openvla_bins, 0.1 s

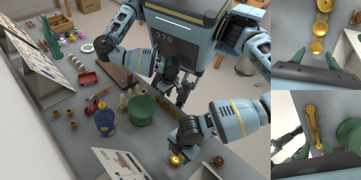R 155 34 924, -1 67 75, -76 48 -44, 40. L 175 264 723, -1 66 75, 62 59 -51, 68. Base. Camera 776, 2 -67 -74

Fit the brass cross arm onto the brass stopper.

128 129 128 128 128 128 93 128 128 128 128 128 128 158 128 128 128
